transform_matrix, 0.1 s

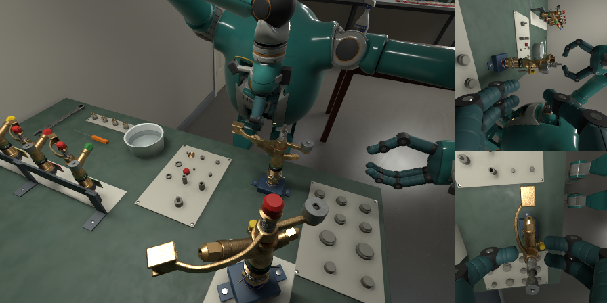R 445 85 225, -6 3 -100, -100 1 6, 29, tips 0 -23 130, 12 23 131, -12 23 131. L 450 332 200, -3 -94 -34, -9 -34 94, 30, tips 0 24 145, 12 -23 146, -12 -23 146. Base. Camera 881 174 537, -67 -27 -69, -39 92 2
right matrix: -0.015 -0.998 -0.058 0.445 -0.999 0.013 0.033 0.085 -0.032 0.058 -0.998 0.225; gripper: 0.029; thumb: 0.000 -0.023 0.130; index: 0.012 0.023 0.131; middle: -0.012 0.023 0.131
left matrix: 0.995 -0.094 -0.031 0.450 -0.061 -0.338 -0.939 0.332 0.078 0.937 -0.342 0.200; gripper: 0.030; thumb: 0.000 0.024 0.145; index: 0.012 -0.023 0.146; middle: -0.012 -0.023 0.146
base: 0.000 0.000 0.000

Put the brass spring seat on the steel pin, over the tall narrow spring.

right matrix: -0.016 -0.998 -0.054 0.442 -1.000 0.015 0.023 0.036 -0.022 0.055 -0.998 0.211
left matrix: 0.995 -0.094 -0.031 0.450 -0.061 -0.338 -0.939 0.332 0.078 0.936 -0.342 0.200
